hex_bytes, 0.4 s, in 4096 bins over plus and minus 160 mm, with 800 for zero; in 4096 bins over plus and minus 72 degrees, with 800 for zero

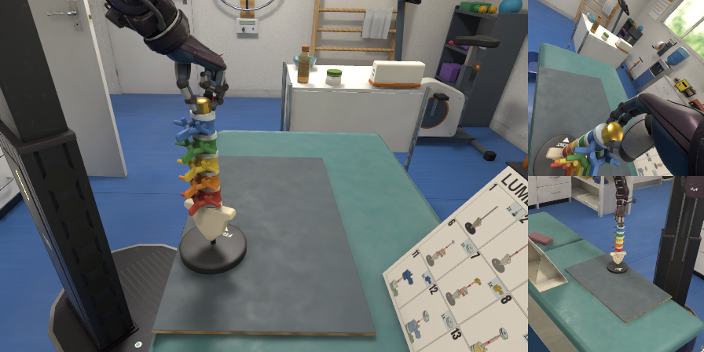R -99 189 527, 0 100 0, 74 0 67, 18, tips 5 23 103, 23 52 105, 4 55 105, -9 36 47, -18 35 43. Base. Camera 525, 1 53 85, 100 -2 0

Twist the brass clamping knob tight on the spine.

8018047E8800800800AB772363D8A485692385F80190A85D800800800800800800800800800
